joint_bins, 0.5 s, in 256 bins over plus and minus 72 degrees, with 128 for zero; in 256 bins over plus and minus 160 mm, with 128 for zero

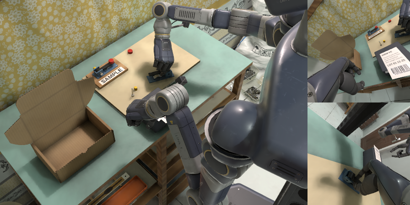R joints 35 62 -70 45 92 -98 -139, 527 -216 46, 20 20 -96, -77 64 -3, 3, tips 15 32 125, 16 57 126, 6 44 64, -10 42 58, -22 41 52. L joints -14 10 -12 125 -14 -101 20, 402 95 145, 0 0 -100, -100 0 0, 10, tips 15 -29 124, 16 -65 126, 6 -43 74, -10 -40 66, -21 -39 60. Torso joints 585. Base. Camera -3 617 1056, 36 -52 -77, -84 -54 -3

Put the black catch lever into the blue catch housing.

125 127 129 121 128 128 124 0 128 128 128 128 128 128 128 128 128 128 128 128 128 128 128 128 128 128 128 128 128 128 28 128 128 128 128 128 128 128 128 128 128 128 128 128 128 128 128 128 128 128
